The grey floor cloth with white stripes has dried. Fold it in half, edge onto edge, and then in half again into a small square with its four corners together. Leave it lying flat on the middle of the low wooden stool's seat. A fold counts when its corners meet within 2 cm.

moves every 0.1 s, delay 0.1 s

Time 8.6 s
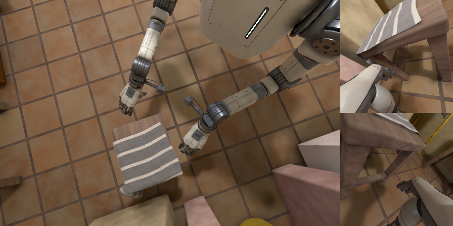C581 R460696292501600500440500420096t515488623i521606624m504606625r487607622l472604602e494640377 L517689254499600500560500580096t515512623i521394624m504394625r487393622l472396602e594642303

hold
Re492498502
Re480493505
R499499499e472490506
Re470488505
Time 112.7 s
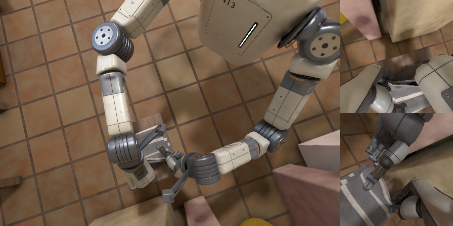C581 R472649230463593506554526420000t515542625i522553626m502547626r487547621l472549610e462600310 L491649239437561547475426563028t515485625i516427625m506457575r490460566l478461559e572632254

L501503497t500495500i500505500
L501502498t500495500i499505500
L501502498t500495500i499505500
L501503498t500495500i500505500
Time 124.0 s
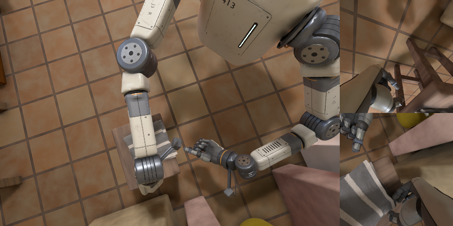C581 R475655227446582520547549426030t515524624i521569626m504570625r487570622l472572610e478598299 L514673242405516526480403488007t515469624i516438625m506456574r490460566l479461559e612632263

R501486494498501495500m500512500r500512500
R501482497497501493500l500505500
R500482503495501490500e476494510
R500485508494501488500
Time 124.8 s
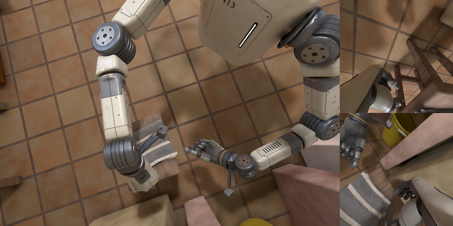C581 R477644232477597507556520420060t515509624i521584626m504584625r487585622l472586610e461599312 L514673242405516526480403488007t515469624i516438625m506456574r490460566l479461559e612632263

R497509522494501484500
R497513521494501485500
R497513518495501488500
R498510512497501492500
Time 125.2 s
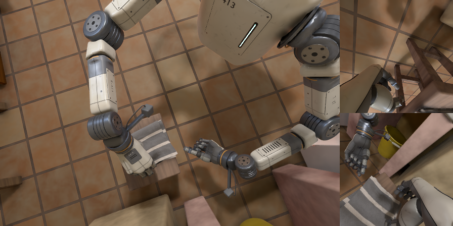C581 R476648240496600499557501418060t515509624i521584626m504584625r487585622l472586610e453606323 L514673242405516526480403488007t515469624i516438625m506456574r490460566l479461559e612632263

R499506506499500495500
hold
R500501500500500500500
hold
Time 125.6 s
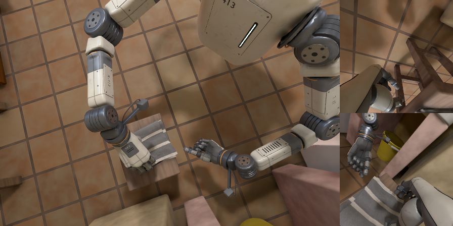C581 R476650242502600497557496418060t515509624i521584626m504584625r487585622l472586610e452610328 L514673242405516526480403488007t515469624i516438625m506456574r490460566l479461559e612632263

hold
R501504499
R502508498
R502512497
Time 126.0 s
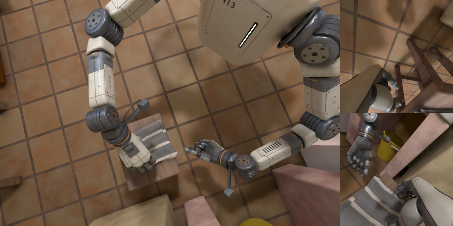C581 R477652242502600497557496418060t515509624i521584626m504584625r487585622l472586610e452610328 L514673242405516526480403488007t515469624i516438625m506456574r490460566l479461559e612632263

R501514497
R500513497
R499510498
R498507498
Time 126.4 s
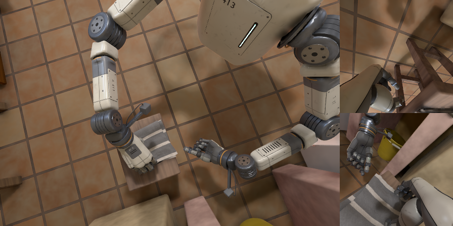C581 R477657241502600497557496418060t515509624i521584626m504584625r487585622l472586610e453613327 L514673242405516526480403488007t515469624i516438625m506456574r490460566l479461559e612632263

R497505498
R496504498
R496503498
R497502498
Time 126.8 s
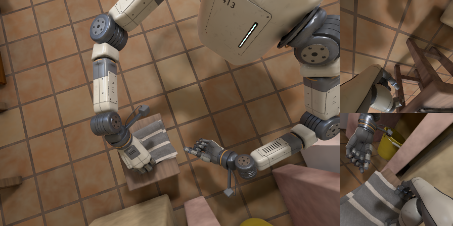C581 R476659240502600497557496418060t515509624i521584626m504584625r487585622l472586610e454613326 L514673242405516526480403488007t515469624i516438625m506456574r490460566l479461559e612632263

hold
R499500499
hold
hold
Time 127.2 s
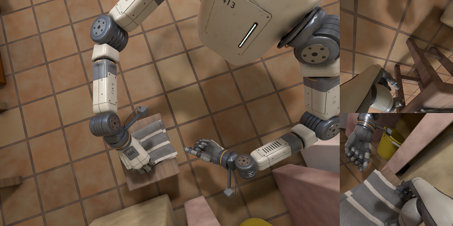C581 R475660240502600497557496418060t515509624i521584626m504584625r487585622l472586610e455614326 L514673242405516526480403488007t515469624i516438625m506456574r490460566l479461559e612632263

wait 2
R500501500
R500502500
R500503500
R500503500
R500503500
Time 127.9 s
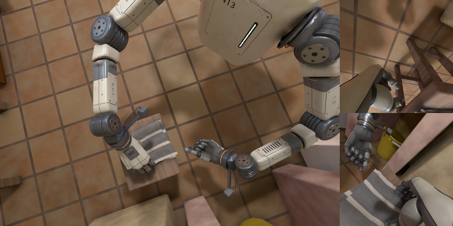C581 R475660239502600496557496418060t515509624i521584626m504584625r487585622l472586610e455614326 L514673242405516526480403488007t515469624i516438625m506456574r490460566l479461559e612632263

R500503500
R499503500
R498502499500501500500
R497502497500502500500
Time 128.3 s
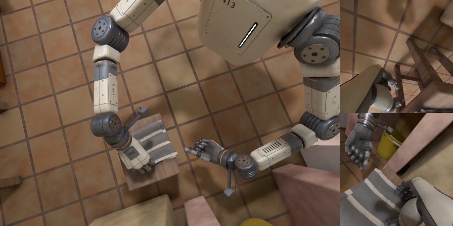C581 R475662239502600496557496418060t515509624i521584626m504584625r487585622l472586610e455614326 L514673242405516526480403488007t515469624i516438625m506456574r490460566l479461559e612632263

R496503496500503500500
R495503496500503500500
R494503497500503500500
R494503497499504500500t498501501
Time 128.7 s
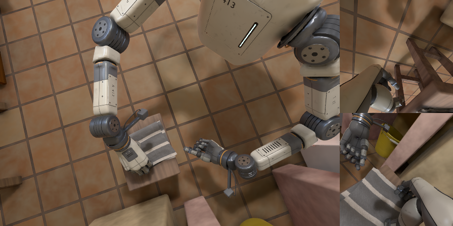C581 R473662238502600497553496415061t517509624i521584626m504584625r487585622l472586610e456614325 L514673242405516526480403488007t515469624i516438625m506456574r490460566l479461559e612632263

R494502496499504500500t497501501
R494503497500503500500
R496503498t497501500
R497503499500501500500t498500500r500497500l500497500
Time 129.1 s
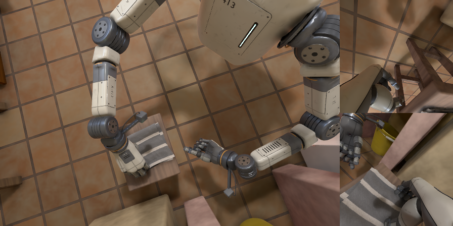C581 R471662236502600497549496413061t516509625i521584626m504584625r487585622l472586610e456614324 L514673242405516526480403488007t515469624i516438625m506456574r490460566l479461559e612632263

R498503499t499504500i500497500m500498500r500494500l500495500
Rt500509499i500495500m500497500
Rt500511499i500494500l500497499
Ri500495500m500497500r500497500l500497499
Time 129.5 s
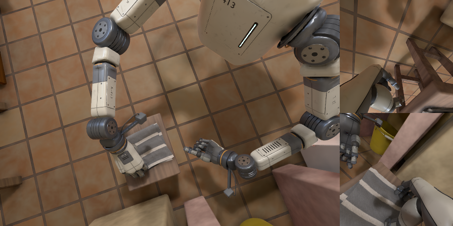C581 R470662236502600497548497412057t516510625i521582626m504583625r487580622l472582610e456613323 L514673242405516526480403488007t515469624i516438625m506456574r490460566l479461559e612632263

Ri500496500m500496500r500495500l500495500
Rt500503500m500495500r500494500l500495500
Ri500497500r500495500l500495500
Rm500497500r500496500l500496500
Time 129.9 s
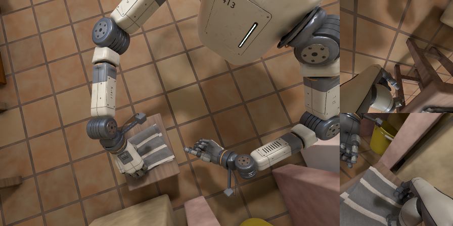C581 R470662236502600497548496413044t516518624i521576626m504578625r487574622l472576609e456613324 L514673242405516526480403488007t515469624i516438625m506456574r490460566l479461559e612632263

Rt500501500m500498500r500497500l500497500 L500499501t500508500i499492500
R499501500m500498500r500497500l500497500 L503497502t500520500i499480500
R497500499i500499500m500498500 L506495503t500531500i499469500
R496497498 L509492506t500536499i499468500
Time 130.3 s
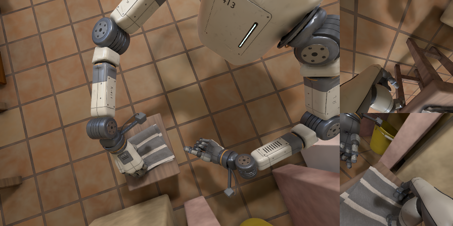C581 R470662236502600497548496412042t516518624i521575626m504575625r487570622l472572609e456613323 L515672243405516526480403488024t515480625i515425626m506456575r490460566l479461559e614631263

R496493498r500499500 L511490507t500527498i501477499
R497488499i500499500m500499500r500499500l500499500 L513489507i501487498
R497484500t499495500i500507500m500507500r500511500l501511500 L513489508
R498476504t499491500i500511500m500511500r500515500l501513500 L513489508i500497499
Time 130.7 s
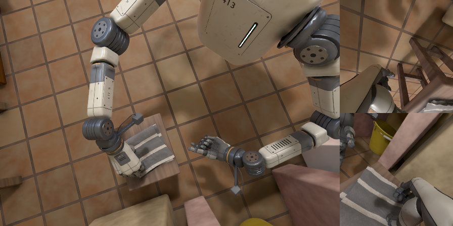C581 R468659235502600497548496413040t516518624i521574626m504574625r487569622l472571609e456612323 L519668245405516525480403488069t515511623i515397625m506456575r490460566l479461559e618627264

R499471508t499494500i500507500m500507500r500511500l501510500 L513489508
R499468511499500500500t500486500i500514500m500514500r500515500l500512499 L514488508
R499469514t500477499i500519500m500522500r500521500l500518495 L514489508
R499472519499500499500t500478499i500519500m500521500r500520500l500517494 L513489508
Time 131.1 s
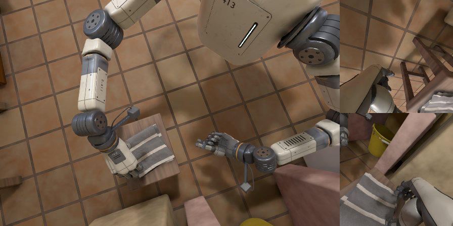C581 R467647238502600496548496413059t515510624i521584626m504584625r487584622l473585609e452607326 L525663249405516525480403488072t515512623i515395624m506456575r490460566l479461559e625621265

R500476523498500499500m500514499l499513494 L511490507
R500478529497500499500i500506498r500507499 L509492505
R499479534495499498500m500502500 L507494504
R499481540494498498500
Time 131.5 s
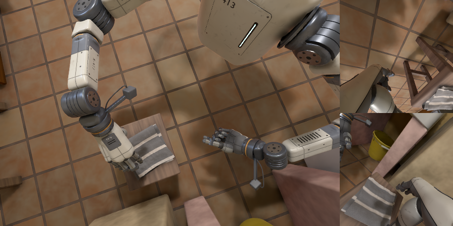C581 R467636248502600492548492413096t515488623i521602626m504605625r487604622l472603603e446605336 L530659252405516525480403488072t515512623i515394624m506456575r490460566l479461559e631613266

R499483545493498498500
R499486548493499497500i500503499
R499488549492499497500
R499490549492498497500
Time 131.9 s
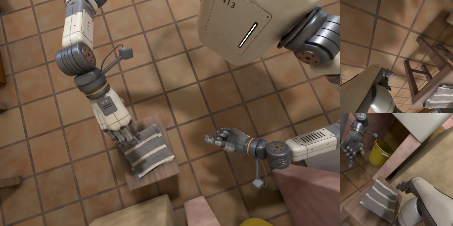C581 R467628267506598482549481415096t515488623i521603625m504606625r487606621l471605602e441604358 L531658252405516525480403488072t515512623i515394624m506456575r490460566l479461559e632611266

R500492547493498497500
R500495537494498498500
R499497526496499498500
R499499512
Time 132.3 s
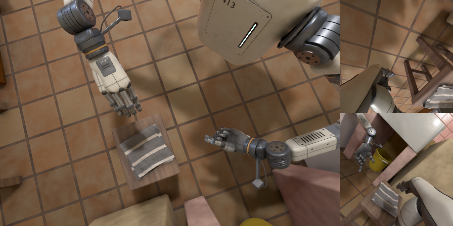C581 R468624286509595471551470419096t515488623i521605625m504606625r487607621l471605602e445597384 L531658252405516526480403488072t515512623i515394624m506456575r490460566l479461559e632611266

hold
R500500500500500500500
hold
hold
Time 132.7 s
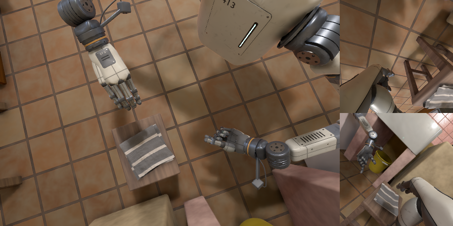C581 R468624289511595469550468420096t515488623i521605625m504606625r487607621l471605602e446595388 L531658252405516526480403488072t515512623i515394624m506456575r490460566l479461559e632611266

hold
hold
hold
hold
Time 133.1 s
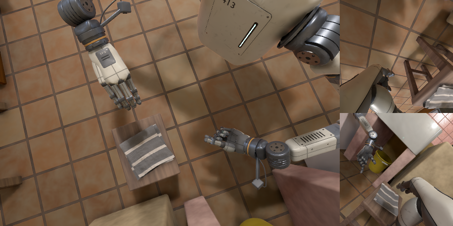C581 R468624289511595469550468420096t515488623i521605625m504606625r487607621l471605602e446595388 L531658252405516526480403488072t515512623i515394624m506456575r490460566l479461559e632611266

hold
hold
hold
hold
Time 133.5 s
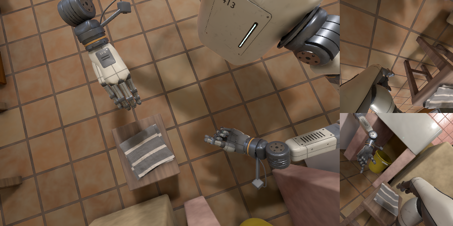C581 R467624289511595469550468420096t515488623i521605625m504606625r487607621l471605602e446595388 L531658252405516526480403488072t515512623i515394624m506456575r490460566l479461559e632611266

done
